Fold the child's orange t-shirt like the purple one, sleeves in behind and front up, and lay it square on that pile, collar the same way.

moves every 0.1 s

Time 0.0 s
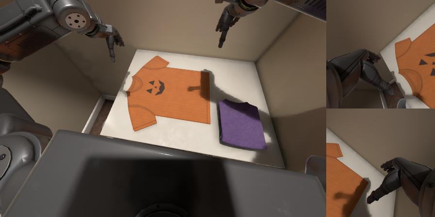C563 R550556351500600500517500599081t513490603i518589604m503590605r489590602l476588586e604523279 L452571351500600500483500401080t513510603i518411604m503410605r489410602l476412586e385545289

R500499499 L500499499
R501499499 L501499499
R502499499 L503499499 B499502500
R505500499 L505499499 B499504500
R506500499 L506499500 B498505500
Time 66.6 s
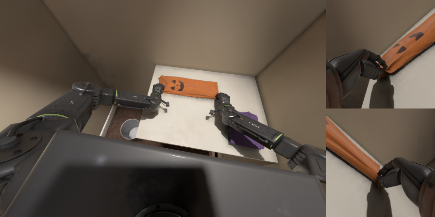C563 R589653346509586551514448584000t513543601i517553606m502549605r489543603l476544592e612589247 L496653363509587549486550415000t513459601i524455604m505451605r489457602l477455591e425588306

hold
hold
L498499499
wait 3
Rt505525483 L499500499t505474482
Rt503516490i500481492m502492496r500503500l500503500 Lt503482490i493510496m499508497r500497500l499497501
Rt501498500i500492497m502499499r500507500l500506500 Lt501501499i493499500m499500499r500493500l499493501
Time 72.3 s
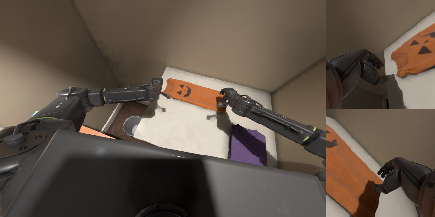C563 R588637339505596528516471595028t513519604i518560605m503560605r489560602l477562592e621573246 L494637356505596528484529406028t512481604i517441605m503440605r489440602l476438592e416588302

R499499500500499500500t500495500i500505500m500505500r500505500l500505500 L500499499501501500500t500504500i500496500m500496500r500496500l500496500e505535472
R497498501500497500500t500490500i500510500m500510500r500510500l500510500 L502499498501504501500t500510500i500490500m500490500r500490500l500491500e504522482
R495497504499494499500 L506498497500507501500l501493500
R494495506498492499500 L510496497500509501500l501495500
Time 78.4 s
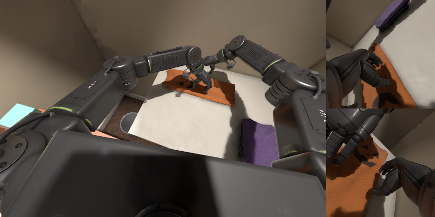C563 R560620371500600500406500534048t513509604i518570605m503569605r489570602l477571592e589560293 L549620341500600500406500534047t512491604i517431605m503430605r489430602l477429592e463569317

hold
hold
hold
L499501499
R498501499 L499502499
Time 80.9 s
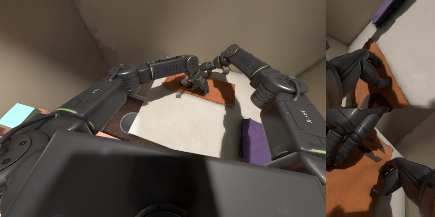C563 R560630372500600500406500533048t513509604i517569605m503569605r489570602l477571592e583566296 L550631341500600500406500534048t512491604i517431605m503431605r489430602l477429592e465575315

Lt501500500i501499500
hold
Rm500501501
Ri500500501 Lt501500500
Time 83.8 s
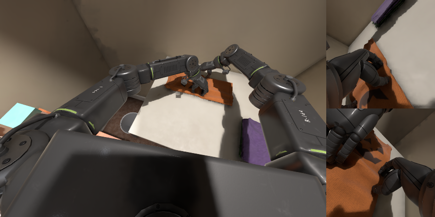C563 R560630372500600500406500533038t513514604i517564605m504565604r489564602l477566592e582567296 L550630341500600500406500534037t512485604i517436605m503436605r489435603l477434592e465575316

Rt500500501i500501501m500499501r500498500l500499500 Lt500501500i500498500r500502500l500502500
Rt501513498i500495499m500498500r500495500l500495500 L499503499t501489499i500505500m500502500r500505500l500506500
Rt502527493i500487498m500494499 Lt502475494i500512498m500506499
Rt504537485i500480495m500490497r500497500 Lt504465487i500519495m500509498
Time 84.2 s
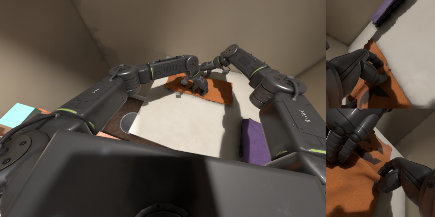C563 R560631372500600500406500533015t514531601i517557604m504560604r489560602l476561592e583566296 L550631341500600500406500534016t513470601i517443604m503440604r489440603l477439592e465575315

R500502499t503527489m500491499r500496500l500497500 Lt504470487i500518495m500510498r500504500l500503500
Rt501510497i500490498r500494500l500495500 Lt501487495i500511497r500505500l500505500
R500502498t500502501i500493499m500497501l500495500 Lt500498500i499507499m500504500r500505500
Rt499498502i500495500r500495500l501495500 L499503500t500501502i499505500m500502501r500505499l500504500
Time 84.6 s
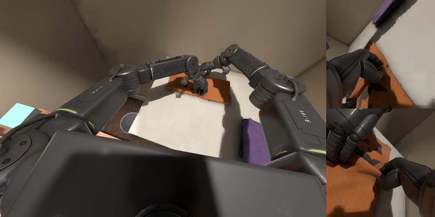C563 R560631372500600500406500533005t515537600i518554604m504556604r489555602l476557592e582566296 L550631341500600500406500534005t514463599i518446604m503444604r489444603l477443592e465575315

Rt499497502r500496500l501496500 Lt499503502i500504500l500503500
R500503498t499496502i500497500 Lt499504502i500502500r500504500l500503500
Rt499496501i500498500m500499500 Lt500504502
Rt499495501i500501500m500501500r500501500l500501500 Lt500506502i500499500m500500501r500499500l500499500
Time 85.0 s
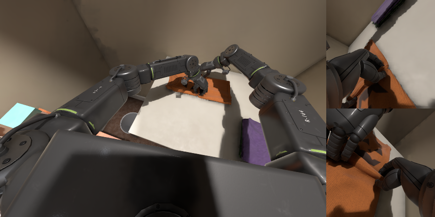C563 R560631372500600500406500533009t513532602i518553605m504555604r489551602l477553592e582567296 L550631341500600500406500534009t513467602i518447605m503445604r489448603l477447592e465575315

Rt499491502i500504501m500503501r500505500l499505500 Lt500509502i500497501m500498501r500495500l500495500
Rt499489502i500506501m500504501r500508500l500507500 Lt499511502i500495501m500497501r500493500l500493500
Rt500490502l500506500 L498503500t500510502m500497501
Rt500491501i500506501m500503501 Lt500508501i500495501m500497501
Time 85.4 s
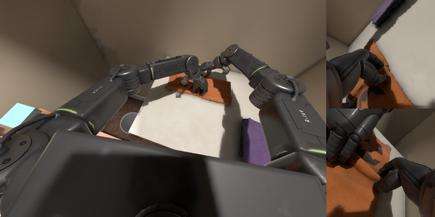C563 R560630372500600500406500533020t513524604i518555605m504557605r489558602l477559592e582567296 L550631341500600500406500534020t512476604i517444605m503443605r489442603l477441592e465575316

Rt500492501i500506501 Lt500507501i500495501m500497501
Rm500502501 Lt500506501m500497501
Rt500498501i500502501r500498500l500498500 Lt500501500i500499500m500499500r500503500l500502500
Rt501509499i500497500m500499500r500494500l500494500 Lt501492499i500504500m500501500r500507500l500506500
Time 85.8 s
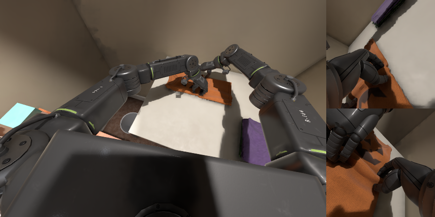C563 R560630372500600500406500533025t513520605i518557605m504558605r489558602l477559592e582566296 L550630341500600500406500534025t512480604i517443605m503442605r489443603l477441592e465575316

R499503499t502519495i500492498m500496499 Lt501484496i500508498m500504499
Rt502526491i500487496m500494498r500496500 L499503499t502477493i500511497m500506499
Rt502521491i499488496m500493498r500497500l500497499 Lt503475490i500513495m500507498l500502500
R500502498t501513494r500497500 Lt502483493r500502500l500502500
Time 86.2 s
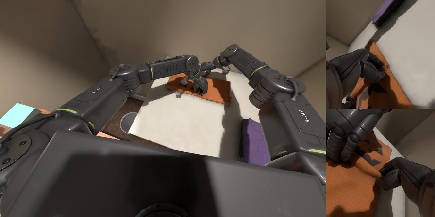C563 R560631372500600500406500533005t514535601i517552604m504554604r489552602l477553592e582566296 L550631341500600500406500534004t513464601i518448604m503446604r489448603l476446592e465575315

Rt502517492i499488496m500495499l500498500 L499503499t503482491i499513495m501506498r500503500l500503500
R500503498t503520489i500486495m500494498 Lt502483492i499513496
Rt503519490r500498500l500498500 Lt502485493i499512496m500506499r500503499l501502500
Rt502516493i500488497m500494499 Lt502489495i500510497m500504499
Rt502519491i499486496 Lt502486494i500512496m500505499r501503499l500502500
Rt503523488i499483494m501492498r500498499l500499500
Rt503526485i499482493m501491497r500497499l500498500 Lt503481490i499515495m500507498r500503500
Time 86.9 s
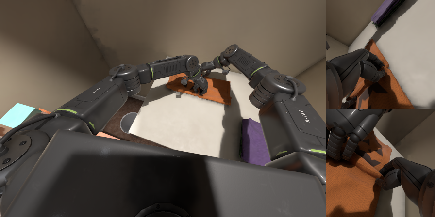C563 R560631372500600500406500533004t514535602i517551605m504552604r489549602l477550592e582567296 L550631341500600500406500534003t513465602i518449605m503448604r490450602l477451592e465575315

Rt504527484i500481492m500490497l500498500 Lt504474485i499519493m500509497r500503500l500501500
Rt504528484 Lt504473484i499520492
Rt504529483i501480492r500498500l500499500 L498504500t504473483i498520491m501510496r500503499l500502500
Rt504529482i498480491m501490496l500499500 Lt504472483i497521491r500503499
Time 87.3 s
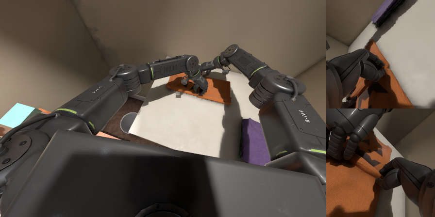C563 R560630372500600500406500533003t514535602i517551605m503551605r489548602l477549592e582567296 L550630341500600500406500534002t514464602i519449605m503450604r489452603l477452592e465575315

Rt504529482i500479491r500497500l500498500 Lr500503499
L499503499m500510496r501503499l500501500
R500503498 Lt503471482i496521490r501504500l500502500
Li496522490m500511496
Rt505530482i501479491m500490496
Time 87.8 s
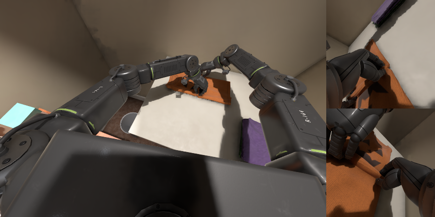C563 R560630372500600500406500533003t513535602i516551605m503551605r489546603l476547592e583567296 L550630341500600500406500534001t514464602i519449606m504451605r490454603l476455592e465575315

Lr500503499
Rm501489496 Lt504470482m500511495
Ri500478490r501498499 L498504500r500503499
Rt504530481 Ll500501500
Rm500489495l500499500 Lt504470481i498524489
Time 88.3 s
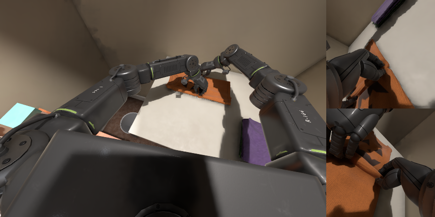C563 R560630372500600500406500533003t515535602i519550605m504551605r489546603l476546592e583566296 L550630341500600500406500534001t514463602i518449606m504451605r489454603l476455592e465575315

Lr500503499
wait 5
R500503499
R500501499 L499502500
R500498499 L499499500
R500494498 L499495500
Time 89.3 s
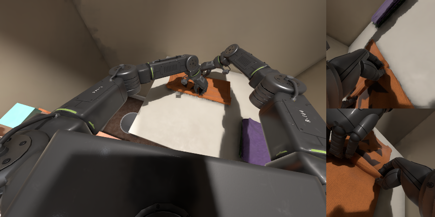C563 R560630372500600500406500533003t515535602i519550605m503551605r489546603l476546592e583566296 L550630341500600500406500534000t514463602i517449606m504451605r489455603l476456592e465575315

R500490498 L498491499500499500500
R500486498 L498487499r501503499
R500483498t503531481i497478490 L498484498m500512494l501501500
R499483498 L499484498
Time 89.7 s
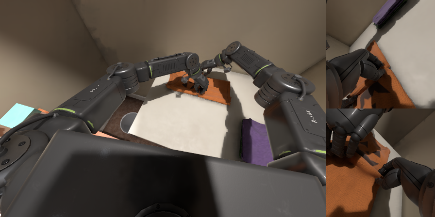C563 R560627371500600500406500533003t515535602i519551605m503550605r489546602l476546592e585564294 L549627341500600500406500533000t514462602i517449606m503451605r489456603l477456592e463573316

R499485498 L499485498
R500487499m501489495r500498500 L499487499
R500489499i499477490 L499489499
hold
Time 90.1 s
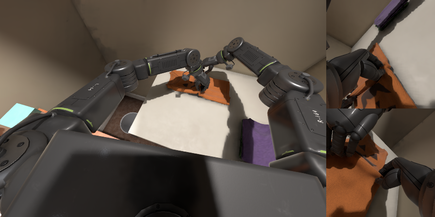C563 R560622371500600500406500533003t514536603i517551606m504550605r489545603l476546592e587562294 L549622341500600500406500533000t514463602i517449606m502451605r489456603l477456592e462571317

R499496498
hold
hold
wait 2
R499497498 L499497499
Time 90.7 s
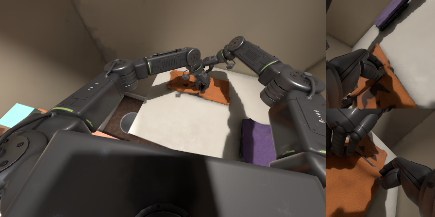C563 R561622371500600500406500533003t514536603i517551606m504550605r489545603l476546592e587562294 L549622340500600500406500533000t514463602i517449606m502451605r489456603l477457592e462571317

R499490498e497491502 L499491499e502490500
R499481498e497482502 L499481499e502481500
R499472498e497474502 L498472499e501473500
R499466498e498470501 L498466498e501470500
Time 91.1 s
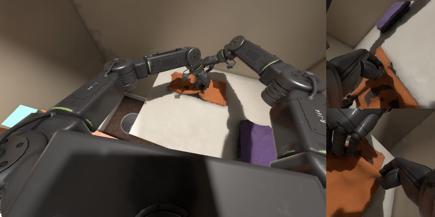C563 R560621371500600500406500533003t514536603i517551606m504550605r489545603l476546592e588562294 L549621340500600500406500533000t514463602i517449606m502451605r489456603l477457592e462572317

R499465498e498469502 L498465498e502469500
R499467499e497470502 L499467499e502469500
R499473499e495474502 L499473499e503473499
R499481499e494480503 L499482499e504479498
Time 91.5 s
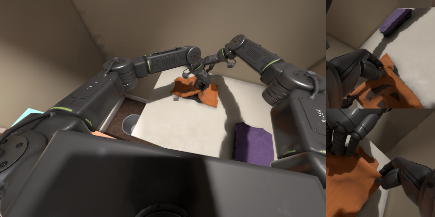C563 R561620371500600500406500533003t514536603i517551606m504550605r489545603l476546592e588560294 L549620341500600500406500533000t514463602i517449606m502451605r489456603l477457592e462570317

hold
hold
hold
hold
hold
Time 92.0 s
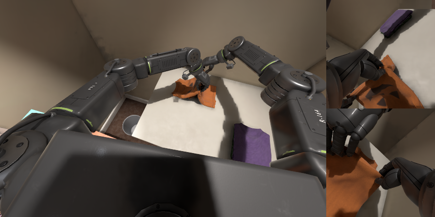C563 R560622371500600500406500533003t514536603i517551606m504550605r489545603l476546592e587561294 L549622340500600500406500533000t514463602i517449606m502451605r489456603l477457592e462571317

hold
R498495498e496497502 L499495499e502496499
R499489498e496491502 L499489499e502490499
R499481498e496483502 L499481499e503482499
R499474498e497477502 L499474498e502476499
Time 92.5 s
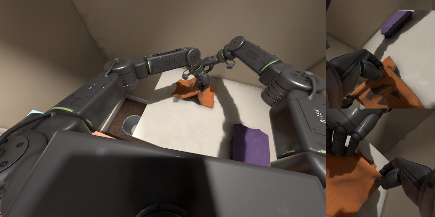C563 R560621371500600500406500533003t514536603i517551606m504550605r489545603l476546592e587561294 L549622341500600500406500533000t514463602i517449606m502451605r489456603l477457592e462571317

R498467498e498472501 L499467498e502472500
R499466498e498471501 L498466498e501471500
R499466498e497471502 L498467499e502470500
R499468498e497471502 L498468499e502470500
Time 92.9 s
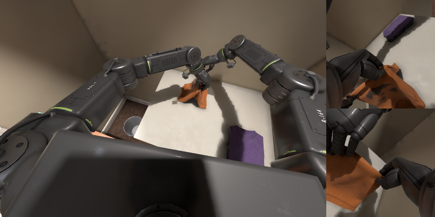C563 R560620371500600500406500533003t514536603i517551606m504550605r489545603l476546592e588561294 L549620340500600500406500533000t514462602i517449606m502451605r489456603l477457592e462570317

R499471498e496472502 L499471499e503471500
R499471499e496473502 L499471498e503472500
R499472499e496474502 L499472498e503473500
R498473498e496476502 L499473498e503475499
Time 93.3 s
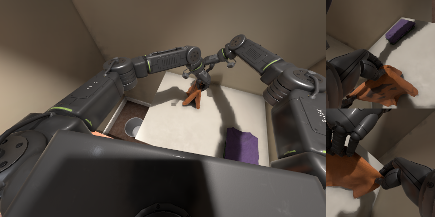C563 R560620371500600500406500533003t514536603i517551606m504550605r489545603l476546592e588560294 L549620340500600500406500533000t514462602i517449606m502451605r489456603l477457592e462570317

R498473498e496475502 L499473499e503474499
R499473498e496475502 L499473499e503474499
R499473498e496475502 L498473499e502474499
R499472498e496475502 L498473498e502474499
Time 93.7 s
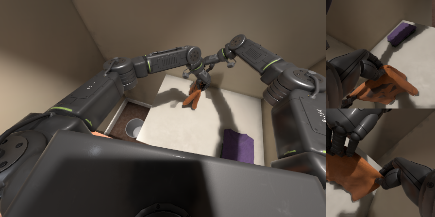C563 R560620371500600500406500533003t514536603i517551606m504550605r489545603l476546592e588560294 L549620340500600500406500533000t514462602i517449606m502451605r489456603l477457592e462570317

R499473498e496474502 L498473498e502474499
R499476498e495476502 L499476498e503475499
R499482498e493481503 L499482499e504479498
R498489498
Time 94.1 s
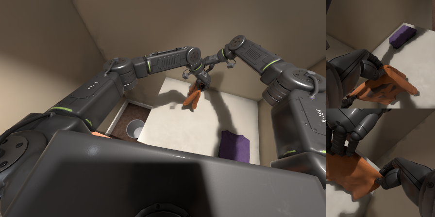C563 R561621371500600500406500533003t514536603i517551606m504550605r489545603l476546592e588561294 L549621340500600500406500533000t514462602i517449606m502451605r489456603l477457592e462570317

hold
hold
hold
hold
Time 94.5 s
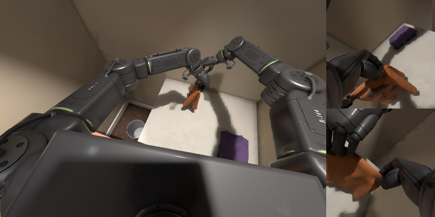C563 R560622371500600500406500533003t514536603i516551606m504550605r489545603l476546592e587561294 L549622340500600500406500533000t514462602i517449606m502451605r489456603l477457592e462571317

R499498498 L498498498
hold
hold
hold
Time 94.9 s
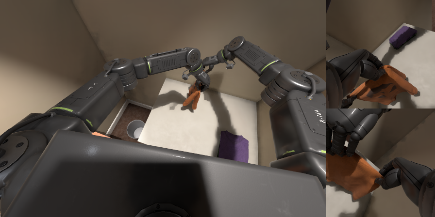C563 R560622371500600500406500533003t514536603i516551606m504550605r489545603l476546592e587561294 L549622340500600500406500533000t514462602i517449606m502451605r489456603l477457592e462571317

hold
hold
R499499497501502500500 L498499498501502501500
R500499496501504501500 L498498498501503502500
R501499496501506502500 L497498498501505502500
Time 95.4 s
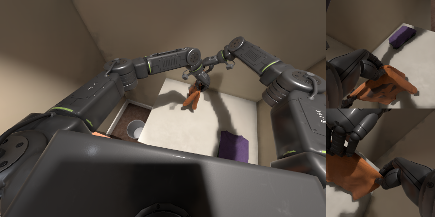C563 R561622371500600500406500535002t514536603i516551606m504550605r489545603l476546592e589561293 L549622340499600500406499535000t514462602i517449606m502451605r489456603l477457592e463570317

R502498495501506502500 L496498498501506503500
R503498495502507503500 L495498498501507503500
R503498494502508503500 L495498498502507503500t504470481
R503498494502508504500 L495498498502508503500
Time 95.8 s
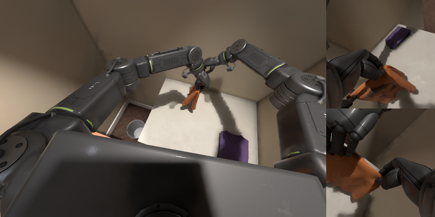C563 R562622370497600502409496542002t514536603i516551606m504550605r489545603l476546592e594562290 L548621340496600502409496541000t514462602i517449606m502451605r489456603l477457592e464569317

R503498494502509504500 L494498498502509504500
R504498493502510504500 L494498498502510504500i500526489
R504498493502510504500i500477489 L493498499503510505500i500526488
R504498492503511504500 L493498498503511505500r500502499
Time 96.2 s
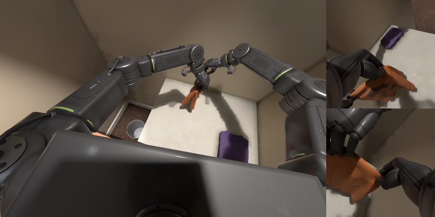C563 R563621368493600505414492551002t514536603i517551606m504550605r489545603l476546592e599562285 L546621340492600505414491551000t514462602i516449607m502451605r489456603l477457592e466568317

R504498492503511505500 L493498499503511505500l500501500e512489500
R504498491503512505500m500488495 L493498499503512504500m502512495e510487500
R504498490503512505500 L493498499504512504500e510486501
R504498490504513505500r500498499l501499500 L493498499504512505500e511485500
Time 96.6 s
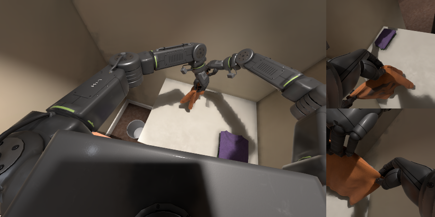C563 R564621366489599509422485561002t513536603i517551606m503551605r489545603l476546592e605562280 L544621341488599510422485561000t514462602i516449607m504452606r489457603l477457592e469564317

R504498490504513505500 L493498499504513505500t504469480m500512494r500502500e513488499
R504498489504513505500 L493498500504513505500e513490498
R504498489505513504500 L493498500505513504500
R504498489505513504500 L493498500505513504500
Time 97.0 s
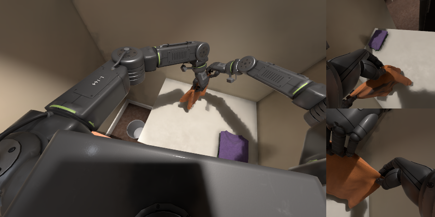C563 R566621364485598516433478571002t513536602i517551606m503551605r489545603l477545592e611561274 L542621341484597516433477571000t515462602i516449607m503452606r489458603l477457592e472561317

R503498489505513504500 L493498500505513504500
R503498489505514504500e510484490 L493498500505513504500
R503498489505514503500e508478493 L493498501505513504500
R501498488505513504500e505476497 L494498501505513504500e507497497
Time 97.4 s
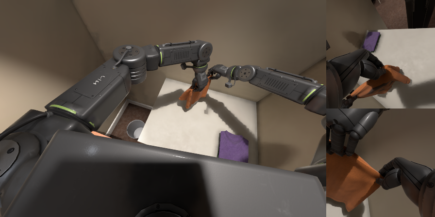C563 R568621361485596524446472579002t512536602i517551606m503551606r489545603l477545592e615556270 L541620342483596524445471578000t515462602i516449607m503452606r489458603l477457592e473559317

R499498487505511504500e508501487 L494498501505513503500e506496498
R498498487505511504500 L495498500505512503500i500526488
R499499487505512503500 L495498500505512503500
R501498489505512502500t506531481 L495499500505511502500
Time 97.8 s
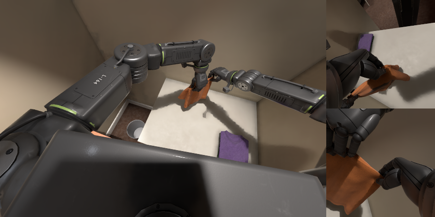C563 R568620357484594531458465584002t512536602i517551606m503551606r489545603l477545592e618560263 L540620343484593532458464584000t516462602i517449607m503452606r489458603l477457592e475558316

R503498490505512502500 L495499501505511502500
R502498491505511502500 L495499501505510502500
R501499491505510501500i499476489 L495498501505510502500
R501499492505510501500 L496498501504509501500
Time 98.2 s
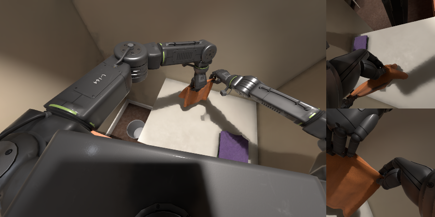C563 R569620355486592537469460586002t511536602i517551606m503551606r489545603l477545592e619570256 L539620344486591539469459586000t516462602i517449607m503452606r489458603l477457592e475557317

R501499492505509501500 L496498501504509501500
R500498493504508501500m501486494 L497499500504508501500
R499498493504507501500 L497499500504507501500
R499499494503507501500t507531480 L497499500503506501500
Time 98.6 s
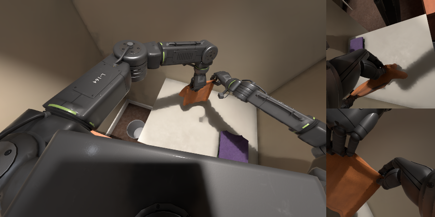C563 R570619353489590543478456587002t511536602i518550606m503552606r489545603l477545592e618575251 L538620345489589544478455586000t516462602i517449607m503452606r489458603l477457592e474556317

R499499494503506501500m501486493r501497499l500499500 L497499500502505500500
R499499496502504500500 L497499500502504500500
R499499497 L498499499501502500500
hold
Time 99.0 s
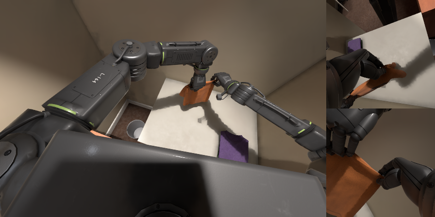C563 R570619352491589546483453587002t511536602i518550606m504552607r489544602l477544592e618578249 L538619345491588546482453586000t516462602i517449607m503452606r489458603l477457592e474556317

hold
Rr500499500
hold
hold
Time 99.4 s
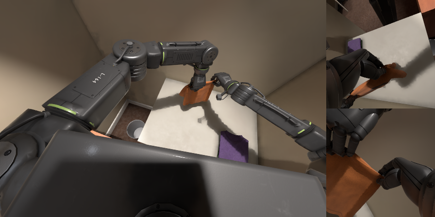C563 R570619352491589546483453587002t511536602i518550606m504552607r489543603l477544591e618578249 L538619345490588546482453586000t516462602i517449607m503452606r489458603l477457592e474556317

hold
L497499498
hold
hold
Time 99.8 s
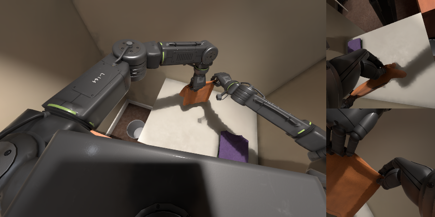C563 R570619352491589546483454587002t511536602i518550606m504552607r489543603l477544591e618578249 L538619345490588546482453586000t516462602i517449607m503452606r489458603l477457592e474556317

L498499499
hold
hold
Re497505500
Re493516495
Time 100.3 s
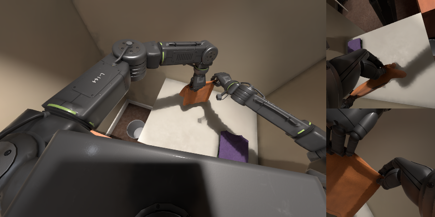C563 R570620352491589546483454587002t511536602i518550606m504552607r489543603l477544591e618578249 L538620345490588546482453586000t516462602i517449607m503452606r489458603l477457592e474556317

R498499499e488527491
Re482536488
Re477541487
Re472544487
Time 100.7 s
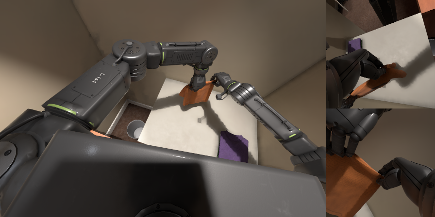C563 R569619352491589545483454587002t511536602i518550606m504552607r489543603l477544591e613588245 L538620345490588546482453586000t516462602i517449607m503452606r489458603l477457592e474556317

Re466546488
Re459547490
Re452547492
Re444546495
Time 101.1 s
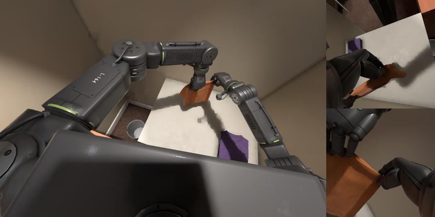C563 R570619352491589546483454587002t511536602i518550606m504552607r489543603l477544591e601603242 L538620345490588546482453586000t516462602i517449607m503452606r489458603l477457592e474556317

Re437543500
Re445533502
hold
hold
